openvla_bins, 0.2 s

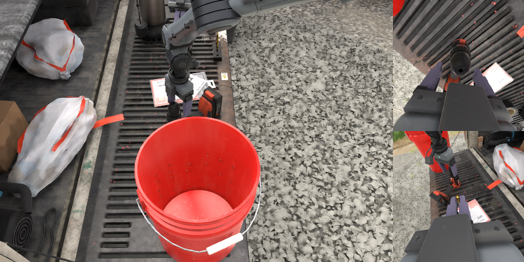R -67 -384 1307, -12 98 -14, -99 -11 10, 9. L -61 -90 1227, -3 65 76, -66 -58 47, 76. Base. Camera 1069, -1 -62 -78

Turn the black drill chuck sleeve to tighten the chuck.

127 143 113 126 127 129 0 161 112 137 128 128 128 205 128 128 128
